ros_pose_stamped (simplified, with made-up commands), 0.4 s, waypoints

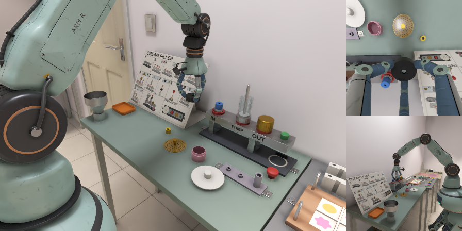R 524 -135 186, 1 0 -100, 79 61 1, 47, tips 0 -32 146, 27 16 146, -28 16 146. Base. Camera -219 -379 519, 81 35 -48, 40 -92 0
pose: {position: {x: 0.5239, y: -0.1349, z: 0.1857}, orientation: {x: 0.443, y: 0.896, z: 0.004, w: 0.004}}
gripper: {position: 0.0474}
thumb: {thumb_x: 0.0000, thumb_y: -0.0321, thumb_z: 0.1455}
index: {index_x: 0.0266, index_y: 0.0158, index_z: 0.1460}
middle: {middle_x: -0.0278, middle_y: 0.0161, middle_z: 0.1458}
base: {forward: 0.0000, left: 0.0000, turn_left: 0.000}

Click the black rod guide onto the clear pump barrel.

pose: {position: {x: 0.5323, y: -0.2598, z: 0.2655}, orientation: {x: 0.444, y: 0.896, z: 0.001, w: 0.004}}
gripper: {position: 0.0328}
thumb: {thumb_x: 0.0000, thumb_y: -0.0035, thumb_z: 0.1324}
index: {index_x: -0.0089, index_y: -0.0047, index_z: 0.1236}
middle: {middle_x: 0.0069, middle_y: -0.0045, middle_z: 0.1245}
base: {forward: -0.0001, left: 0.0000, turn_left: 0.000}
